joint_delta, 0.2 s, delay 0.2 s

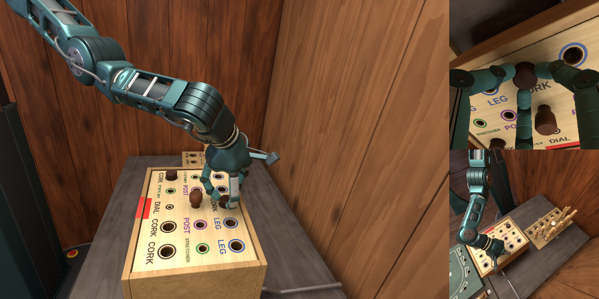R joints 40 53 36 44 -79 99, 579 -300 226, 7 5 -100, -80 -59 -9, 27, tips 0 -20 151, 19 11 152, -20 12 152. Torso joints 779. Base. Camera 486 -723 557, 16 88 -44, 99 -14 8

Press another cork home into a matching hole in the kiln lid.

R476451669480428604501t500497500i500500500m500500500 B500500500
